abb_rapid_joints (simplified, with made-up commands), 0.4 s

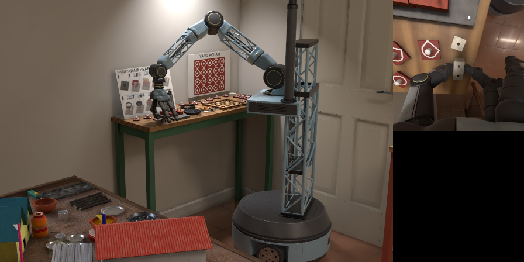R joints 0 49 42 96 -37 52 -103, 668 341 32, -5 2 -100, -93 36 5, 21, tips 0 -23 176, 30 108 170, 0 21 178, -30 107 170. Torso joints 474. Base. Camera -699 3164 770, 36 -90 -25, -93 -37 0
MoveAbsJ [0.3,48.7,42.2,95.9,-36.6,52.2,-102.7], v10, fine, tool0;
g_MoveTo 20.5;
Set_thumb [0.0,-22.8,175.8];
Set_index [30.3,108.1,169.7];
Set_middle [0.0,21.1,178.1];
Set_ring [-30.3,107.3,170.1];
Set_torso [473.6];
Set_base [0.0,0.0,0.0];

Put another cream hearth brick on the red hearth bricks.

MoveAbsJ [6.9,44.9,43.8,97.4,-34.4,54.2,-107.4], v200, fine, tool0;
g_MoveTo 6.1;
Set_thumb [0.0,-19.3,174.4];
Set_index [30.3,105.7,170.8];
Set_middle [0.0,14.8,175.4];
Set_ring [-30.3,105.0,171.2];
Set_base [-0.2,0.0,0.0];
